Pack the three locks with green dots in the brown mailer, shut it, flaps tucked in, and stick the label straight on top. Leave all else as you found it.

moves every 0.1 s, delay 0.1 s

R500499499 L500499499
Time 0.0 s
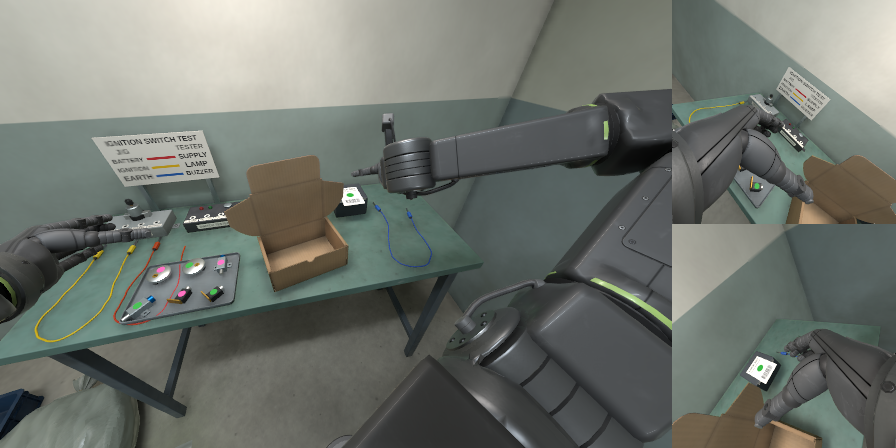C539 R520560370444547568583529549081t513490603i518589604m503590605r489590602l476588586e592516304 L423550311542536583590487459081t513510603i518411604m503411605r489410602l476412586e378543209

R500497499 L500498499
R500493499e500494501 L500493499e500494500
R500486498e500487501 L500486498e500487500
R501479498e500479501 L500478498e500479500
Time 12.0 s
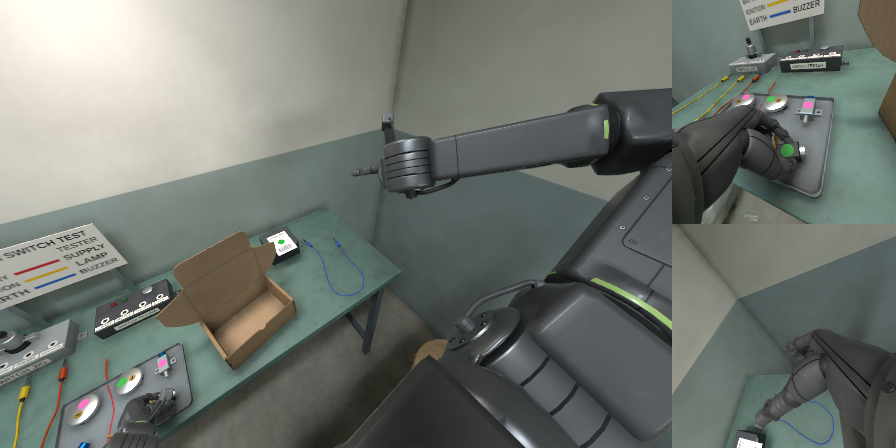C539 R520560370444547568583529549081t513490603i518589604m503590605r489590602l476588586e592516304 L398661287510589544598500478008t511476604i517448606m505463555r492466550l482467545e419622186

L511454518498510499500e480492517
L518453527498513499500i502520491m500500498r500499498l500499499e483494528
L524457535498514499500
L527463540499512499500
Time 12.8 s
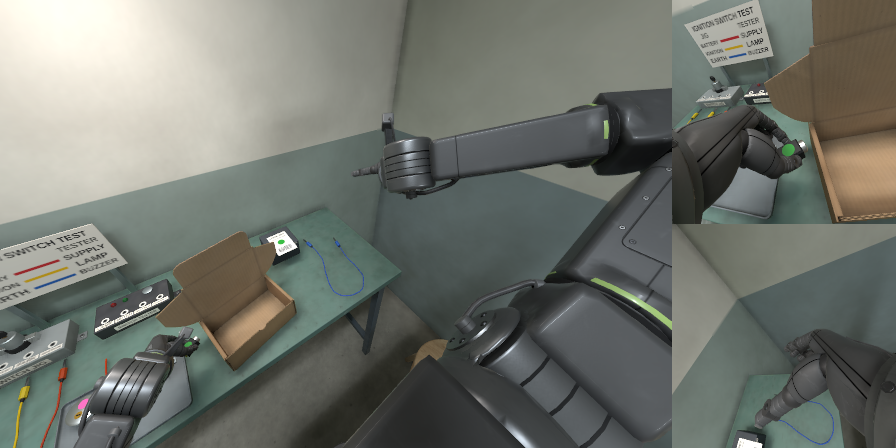C539 R520560370444547568583529549081t513490603i518589604m503590605r489590602l476588586e592516304 L415637311522590537590497456009t516477604i515448605m505462553r491465547l482465543e413619212

L535490548501506499500e490478552
L534495548501506499500e506486551
L535500549501506499500e518492549
L535505549501506500500e518488548
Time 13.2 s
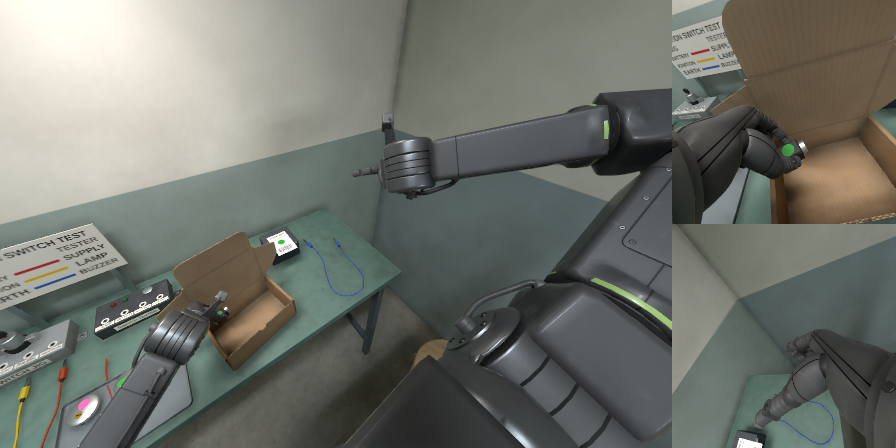C539 R520560370444547568583529549081t513490603i518589604m503590605r489590602l476588586e592516303 L427634328525590536586496449009t516476604i515448606m505462553r491465547l482465543e413613230

L533512549502506501500e519486545
L530518548502506501500e523487541
L525520541503505501500e525491533
L519519532503504501500
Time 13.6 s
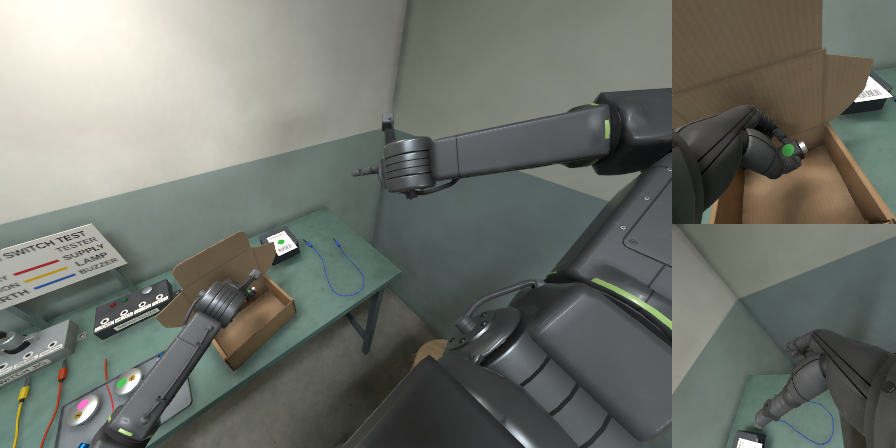C539 R520560370444547568583529549081t513490603i518589604m503590605r489590602l476588586e592516303 L438640345527590535582498443009t516476604i515448606m505462553r491465547l482465543e420608245

L511513519503503501500
L505507508
hold
hold
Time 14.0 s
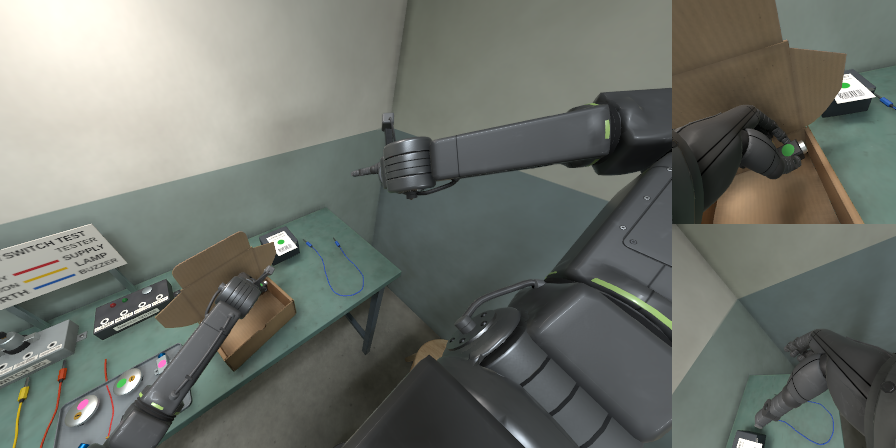C539 R520560370444547568583529549081t513490603i518589604m503590605r489590602l476588586e592516303 L441643351527589536580500441009t516476604i515448606m505462553r491465547l482465543e424607248

hold
hold
hold
L500511499
L500524499
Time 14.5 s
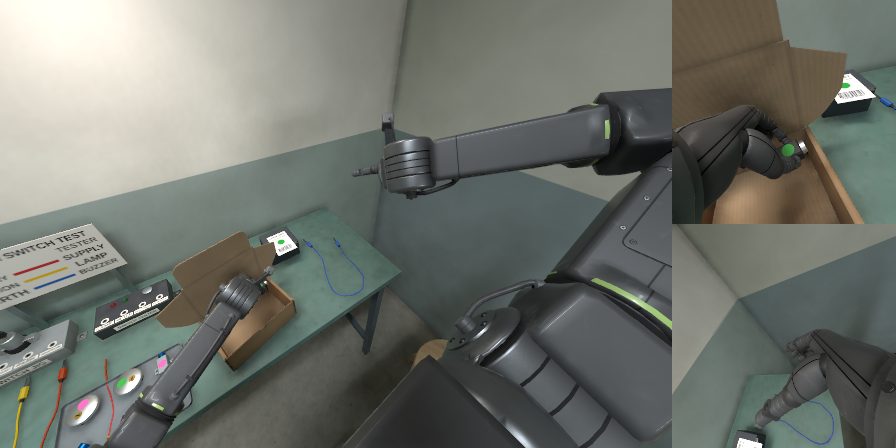C539 R520560370444547568582529549081t513490603i518589604m503590605r489590602l476588586e592516303 L441644351527589537581500441009t516476604i515448606m505462553r491465547l482465543e424608248

L500536499
L500540498
L500538498e508502503
L500534498e504498505
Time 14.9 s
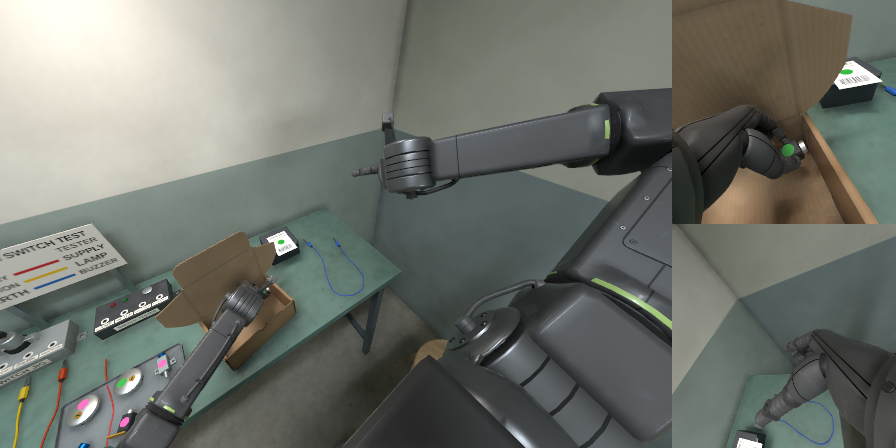C539 R520560370444547568583529549081t513490603i518589604m503590605r489590602l476588586e592516303 L441656351527589537580500441009t516476604i515448606m505462553r491465547l482465543e428610248

L499525498e502496507
L499517498e502496506
L499508499e501497504
L500503499
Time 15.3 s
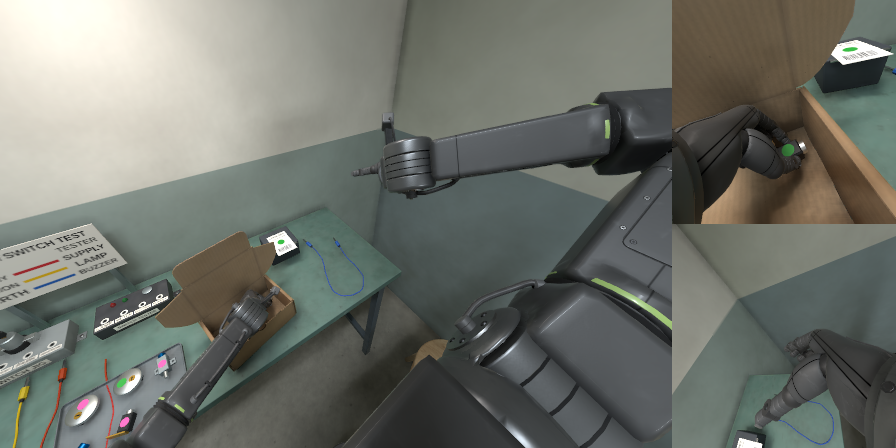C539 R520560370444547568583529549081t513490603i518589604m503590605r489590602l476588586e592516303 L441665351527589537580500441009t516476604i515448606m505462553r491465547l482465543e428609249

hold
hold
hold
Lt501489497i500511497
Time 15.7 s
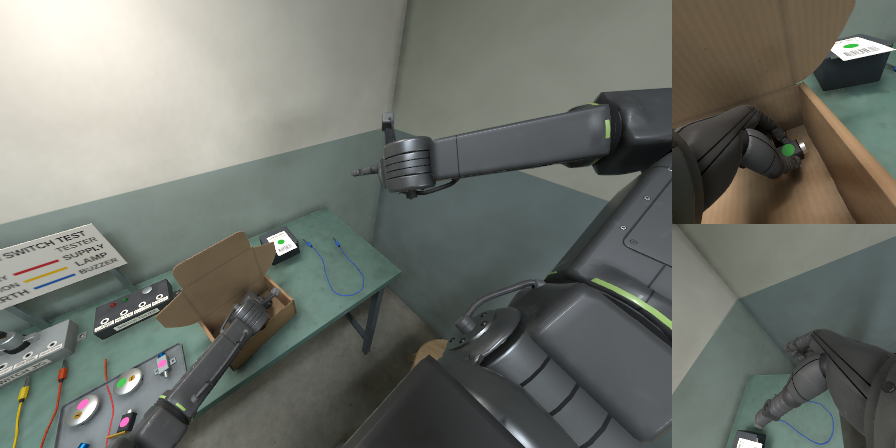C539 R520560370444547568582529549081t513490603i518589604m503590605r489590602l476588586e592516303 L441665351527589537580500441009t516476604i515448606m505462553r491465547l482465543e428609249

Lt501500500i500501500
Lt500501500i500499500
Lt500502500i501499500
Li501498500
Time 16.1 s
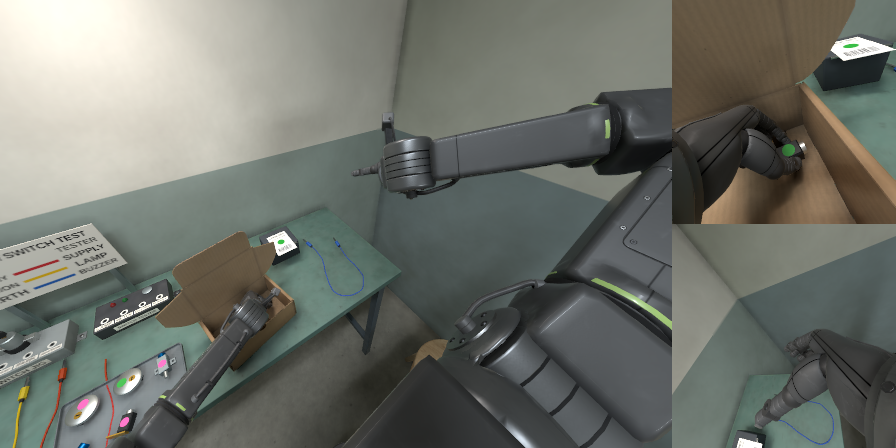C539 R520560370444547568582529549081t513490603i518589604m503590605r489590602l476588586e592516303 L441665351527589537580500441012t516479605i515446606m505462553r491465547l482465543e428609249

Lt500502500i500498500
Lt499504500i499495500m500501503r500500502l500500502
Lt498503500i498495500m500500505r500501503l500501503
Lt498501500m500500505r500501506l500502505
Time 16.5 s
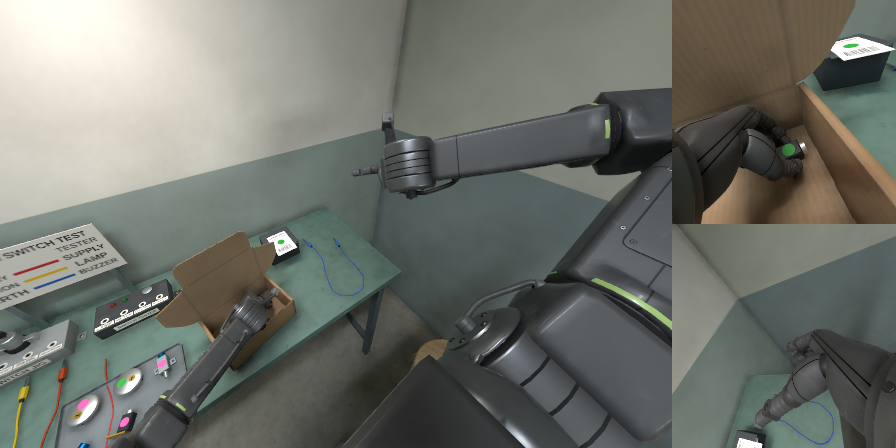C539 R520560370444547568582529549081t513490603i518589604m503590605r489590602l476588586e592516303 L441665351527589537580500441017t515482605i515441606m505463556r491465549l482466544e428609249

Lt498500500i498499499m500500505
Lm500501504l500500502
Lm500500502r500500502l501500501
L500495499m500500501l501500501
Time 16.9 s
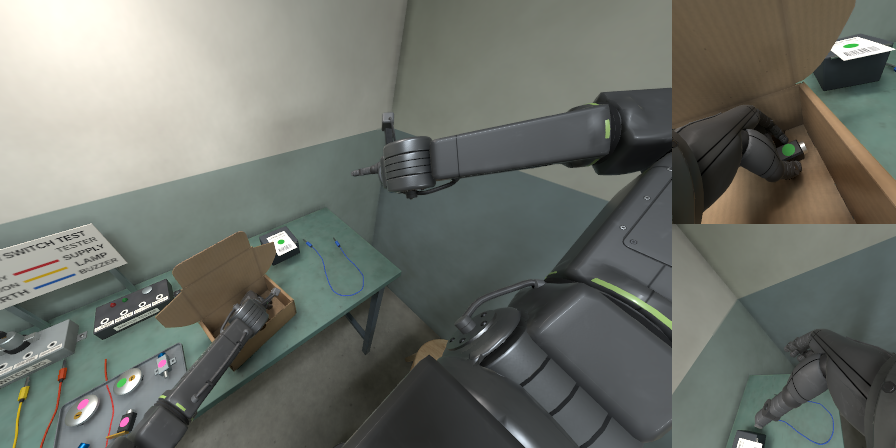C539 R520560370444547568582529549081t513490603i518589604m503590605r489590602l476588586e592516303 L441665351527589537580500441018t513482605i513440605m505463561r491466554l482467548e428609249

L500487499m500500501
L500474499r500500501l500500501
L500460498l500500501
L500449497m500500501e481489500
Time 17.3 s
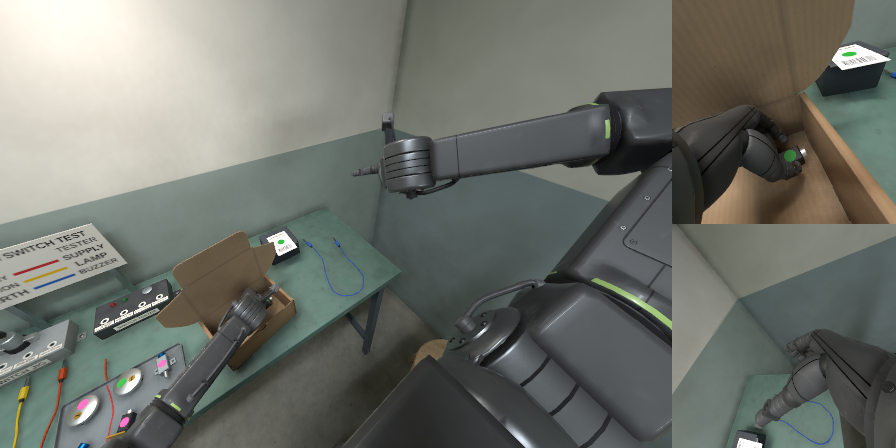C539 R520560370444547568582529549081t513490603i518589604m503590605r489590602l476588586e592516303 L441658351527589537581500441018t513482605i513440605m505463562r491466555l482467550e425608249

L501443496501502501500
L504445492502507502500t500506500i500494500
L509450487504513504500t500511500i500488500
L510455482506517506500t500516500i500484500
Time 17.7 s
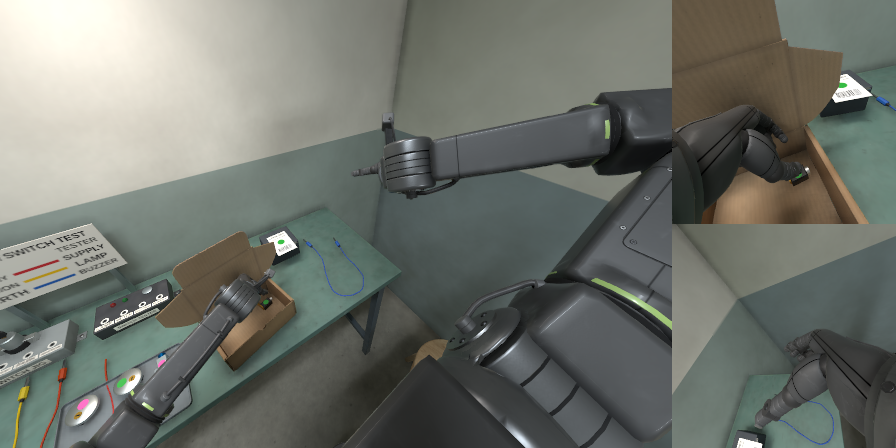C539 R520560370444547568582529549081t513490603i518589604m503590605r489590602l476588586e592516303 L442639349527589537576503436026t513487605i513434605m505463562r491466555l482467550e418604247

L508455480506519508500t500515500i500485500e470487487
L504454479505520509500e468481489
L500452480503521509500
L495452481502521509500
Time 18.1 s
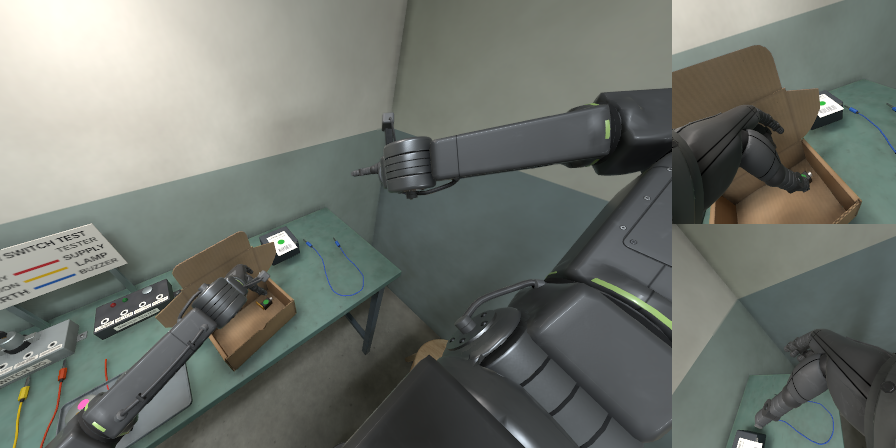C539 R520560370444547568582529549081t513490603i518589604m503590605r489590602l476588586e592516303 L444623342527589536559515420048t513502605i513419605m505463562r491466555l482467550e407599243

L490451482501521510500
L484452483500521511500
L479453484499520511500
L474456485499520512500e471460489
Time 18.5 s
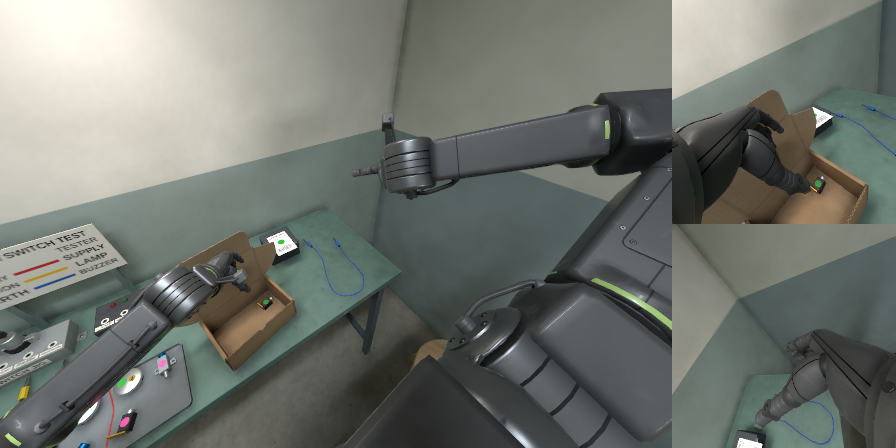C539 R520560370444547568582529549081t513490603i518589604m503590605r489590602l476588586e592516303 L440607337523592530535521409048t513502605i513419605m505463562r491466555l482467550e397588240

L470460486499519512500e473461486
L466465487499519512500e476463484
L464470488499518512500
L461475489499518512500
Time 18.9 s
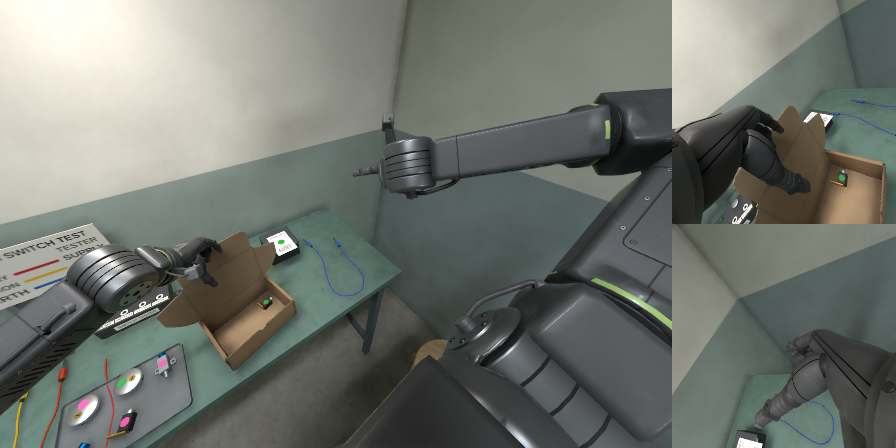C539 R520560370444547568582529549081t513490603i518589604m503590605r489590602l476588586e592516303 L428595332515596525510523403048t513502605i513419605m505463562r491466555l482467550e388575234

L459480490499518513500
L458486490500518513500
L457492490500518513500
L456498490500518512500
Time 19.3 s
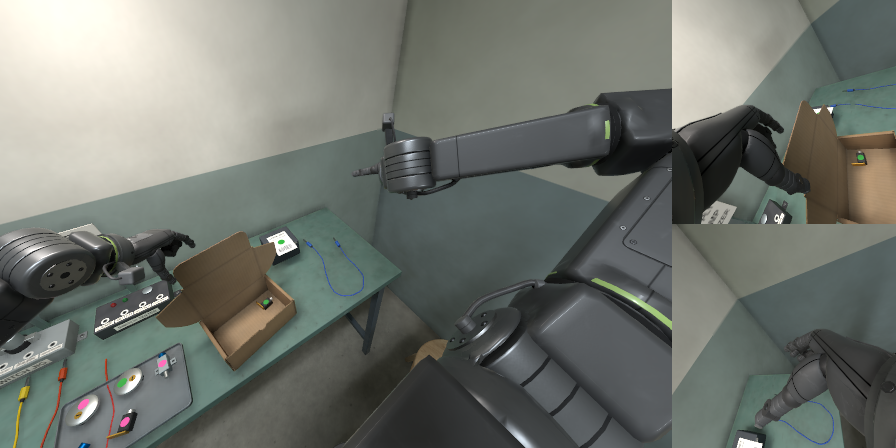C539 R520560370444547568582529549081t513490603i518589604m503590605r489590602l476588586e592516303 L413589329505598522485522404048t513502605i513419605m505463562r491466555l482467550e384569228

L456504489501519512500
L457510489502519512500
L457516488502519512500
L458521487502519512500
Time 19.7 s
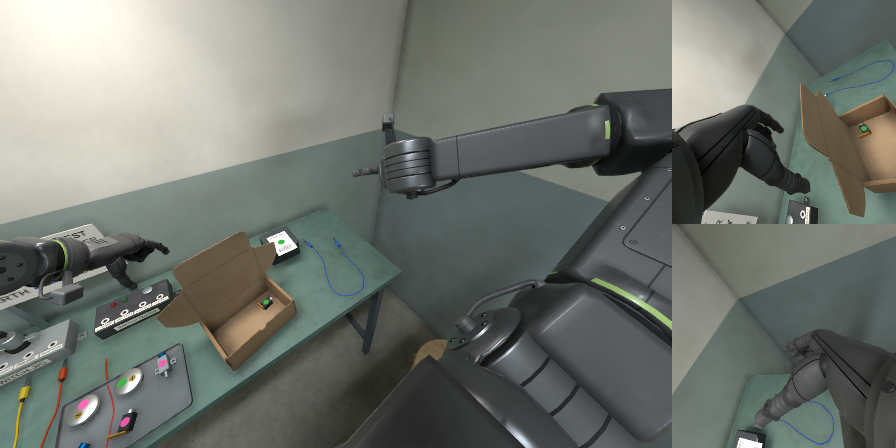C539 R520560370444547568582529549081t513490603i518589604m503590605r489590602l476588586e592516303 L398592326496597523460520410048t513502605i513419605m505463562r491466555l482467550e382569223

L459527485502519512500
L462532483503519512500
L464538481503519511500
L467543480503519511500
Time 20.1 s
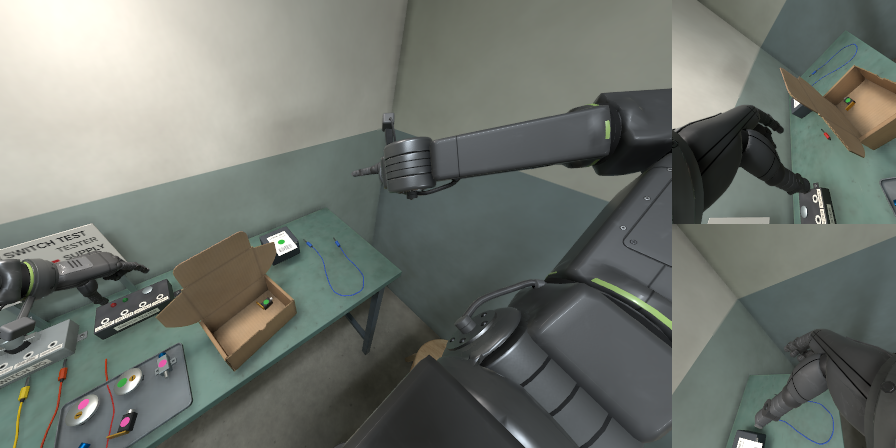C539 R520560370444547568582529549081t513490603i518589604m503590605r489590602l476588586e592516303 L384603321489596527438515423048t513502605i513419605m505463562r491466555l482467550e382573219

L470547478503519510500
L473550477504519510500e503517492
L477552475504519509500
L481555473503518509500
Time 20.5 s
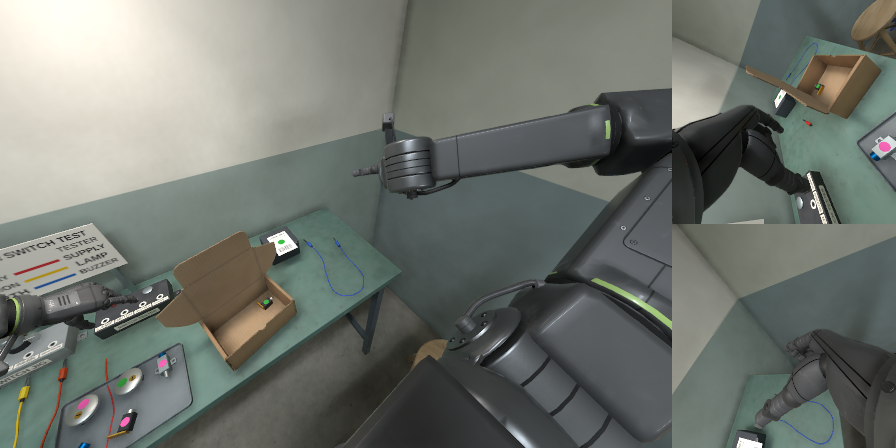C539 R520560370444547568582529549081t513490603i518589604m503590605r489590602l476588586e593516303 L373620313485593535421510440048t513502605i513419605m505463562r491466555l482467550e383580216

L486556471503517509500
L490557470503516508500
L493556469503515507500
L495552471502514506500
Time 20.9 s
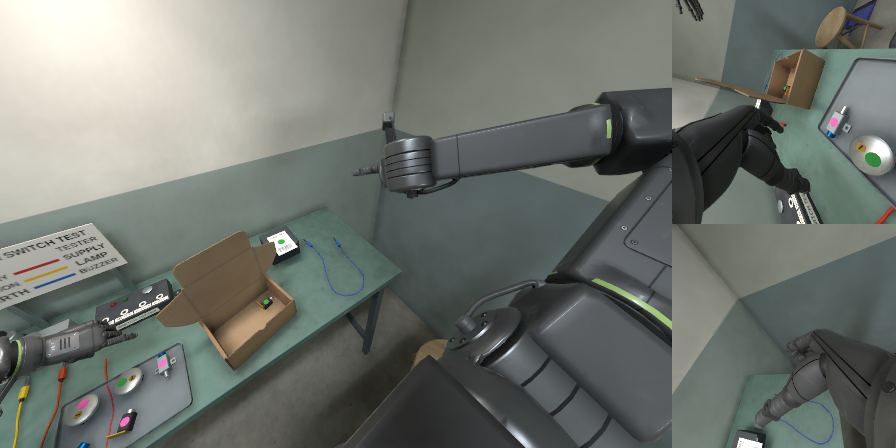C539 R520559370444547568582529549081t513490603i518589604m503590605r489590602l476588586e593516303 L369640303484590541410504457048t513502605i513419605m505463562r491466555l482467550e386588213

L497544476502511505500
L498530483501508504500
L500516491
hold
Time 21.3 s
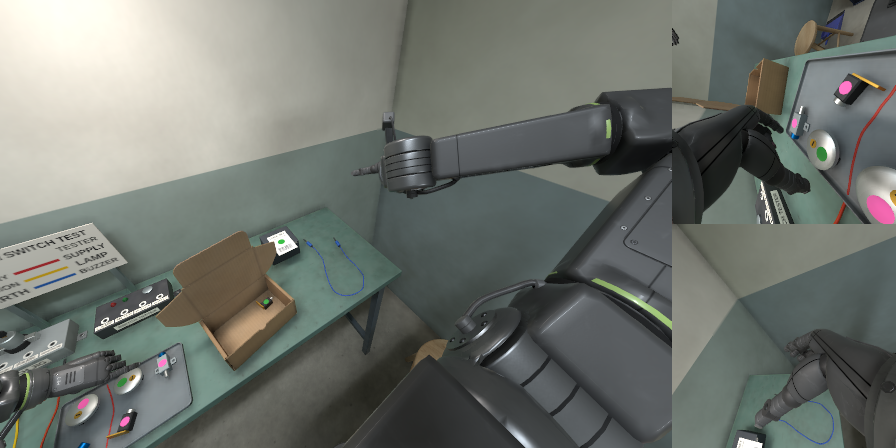C539 R520559370444547568583529549081t513490603i518589604m503590605r489590602l476588586e593516303 L368653297485588544405500467048t513502605i513419605m505463562r491466555l482467550e388592212

hold
hold
L500509498
L500519497e504504509
L500526497
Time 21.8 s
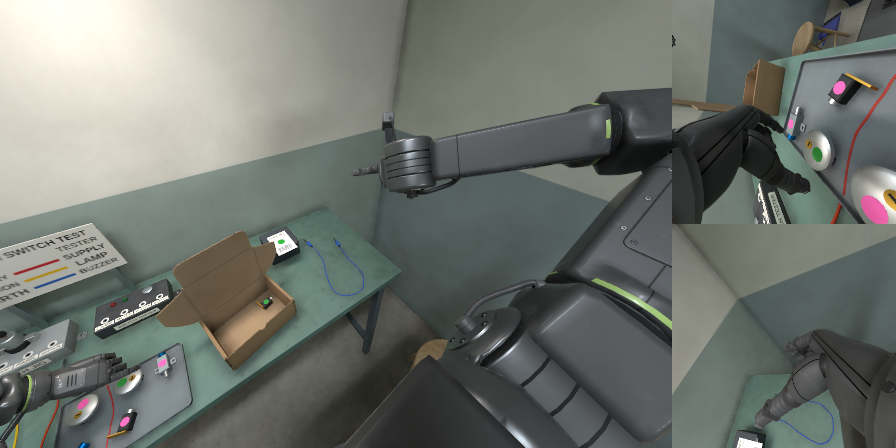C539 R520559370444547568583529549081t513490603i518589604m503590605r489590602l476588586e592516303 L368655297485588544405500468048t513502605i513419605m505463562r491466555l482467550e389593213

L500525498t500498500i500503500
L501521499t500496500i500505500
L501516499i500505500
L501509499t500497500i500505500
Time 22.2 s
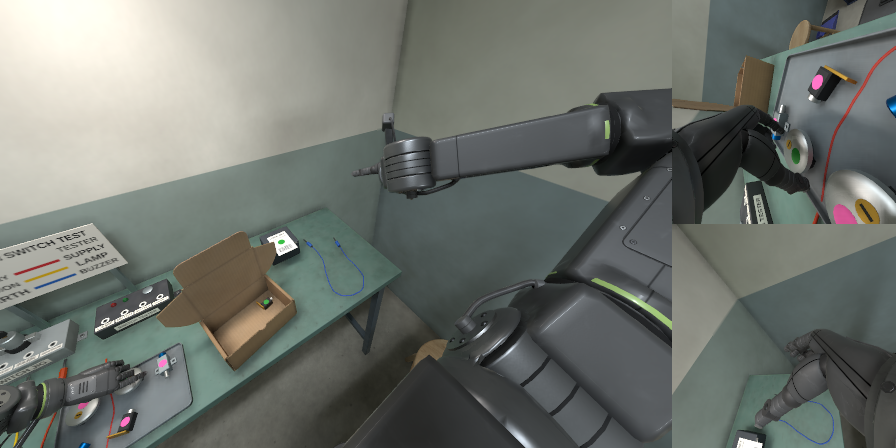C539 R520560370444547568583529549081t513490603i518589604m503590605r489590602l476588586e593516303 L368664296485588544405500468044t513499605i513423605m505463562r491466555l482467550e391596216

Lt500497500i500505500
Lt500497500i500505500
L500500499t500497500i500505500
Lt500497500i500501500
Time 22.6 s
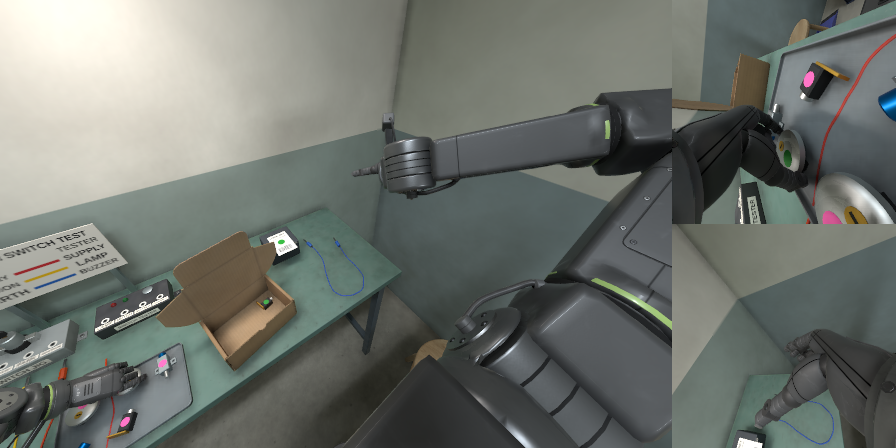C539 R520560370444547568583529549081t513490603i518589604m503590605r489590602l476588586e592516303 L368665296485588544405500468038t513496605i513429605m505463562r491466555l482467550e392597217

Lt500494500i500507500m500500499
Lt500486500i501515499m500500497r500500498l500500498
Lt501479499i502522497l501500498
Lt501479498m500500497r500500498
Lt501478497i502522496m500500497r500500498l501499498
Lr500500498
L501498498m500500497r500500498l500500498
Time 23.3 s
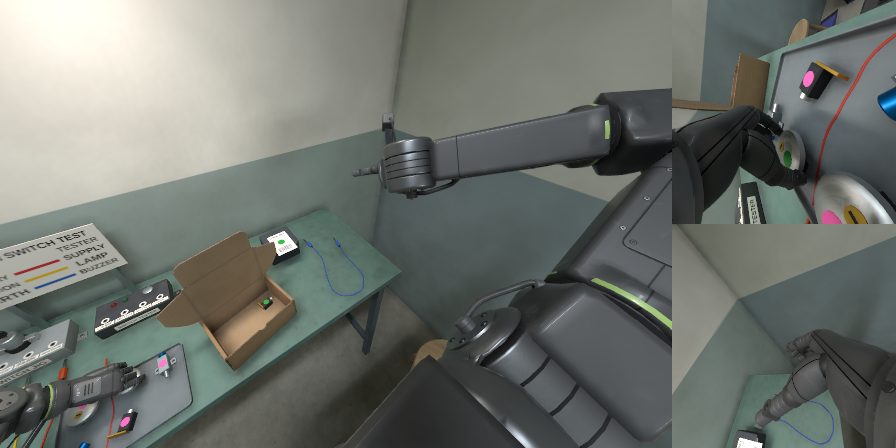C539 R520560370444547568583529549081t513490603i518589604m503590605r489590602l476588586e592516303 L368665296485588544405500468035t513494605i513431605m505463557r492466552l482466547e392597217

L501494499
L501486499m500500498r500500498l500500498
L504473499500499500500m500500498r500500498
L510462499500498501500
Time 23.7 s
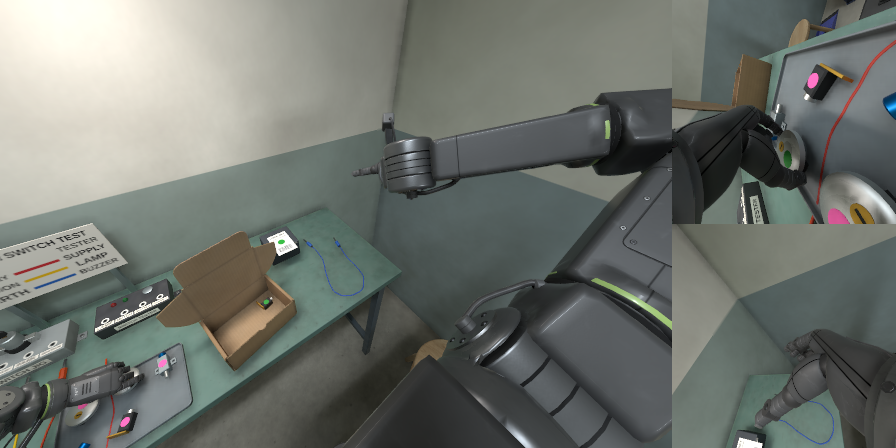C539 R520560370444547568583529549081t513490603i518589604m503590605r489590602l476588586e593516303 L368661296484588544406500467035t513495605i513431605m505463555r492466550l482466545e390595214

L521455500499496501500m500499498r500499498l500499498
L532454501498494500500
L541458504498493499500e489482478
L546462508499493498500e491484486
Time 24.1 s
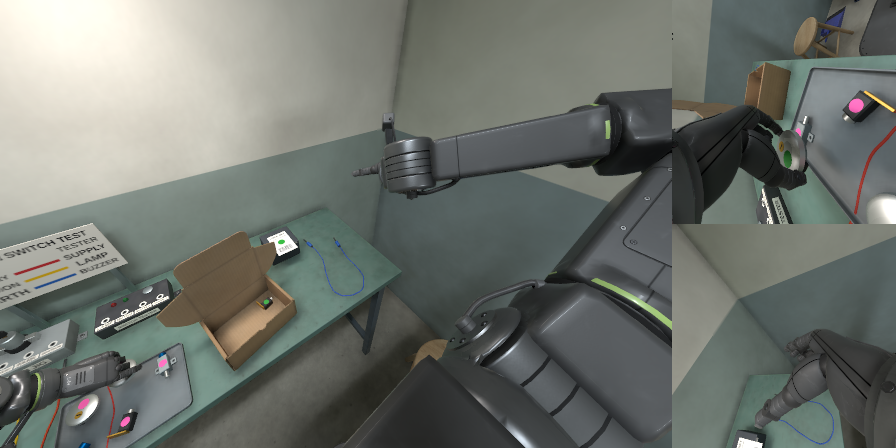C539 R520560370444547568583529549081t513490603i518589604m503590605r489590602l476588586e593516304 L378646297480589541408498461036t513495605i513431605m505462553r492465548l482465543e386590204

L549467512499492498500t502478498r500499499l500499500
L551471515499492498500
L552475518499491499500
L552480521499491500500
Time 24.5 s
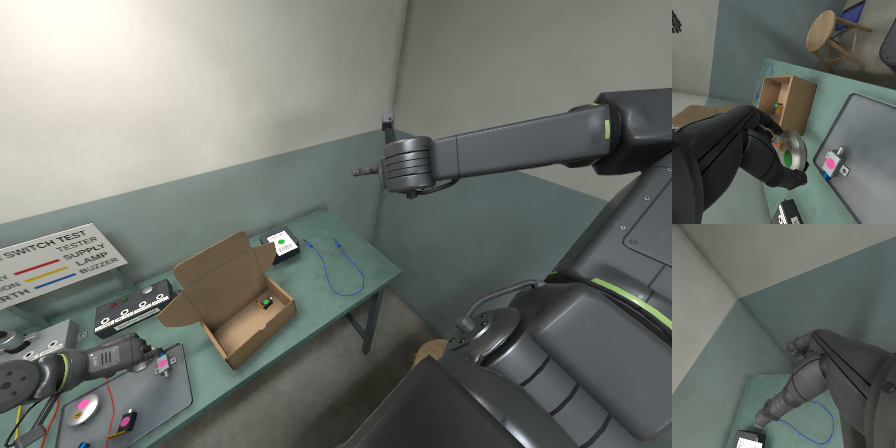C539 R520560370444547568583529549081t513490603i518589604m503590605r489590602l476588586e592516303 L395636302478590537412498452036t514495605i513431605m505462553r492464547l481465543e384586203

L549487527500490500500
L547495532501489501500
L542504538501489501500
L538511542502490501500
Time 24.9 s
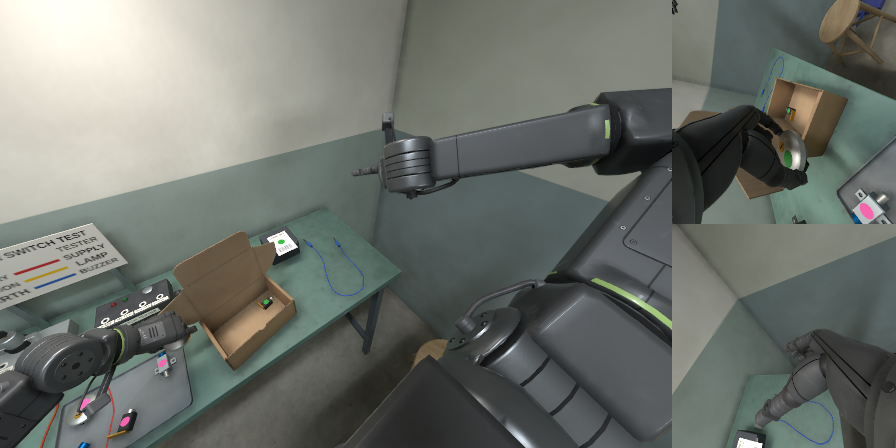C539 R520560370444547568583529549081t513490603i518589604m503590605r489590602l476588586e592516303 L411633313472590534419497441036t514495605i513431605m505462553r492464547l481465543e386589214

L532518544502491500500
L528523544503492500500
L522522538503494500500
L517518530503496500500
